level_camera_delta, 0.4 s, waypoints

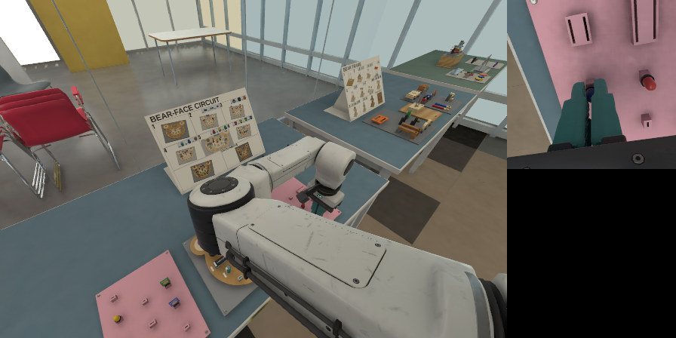R 207 547 386, 0 100 0, -63 0 77, 8. Base. Camera 585, 0 67 74, 100 0 0

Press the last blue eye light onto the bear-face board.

R470466492500500500492
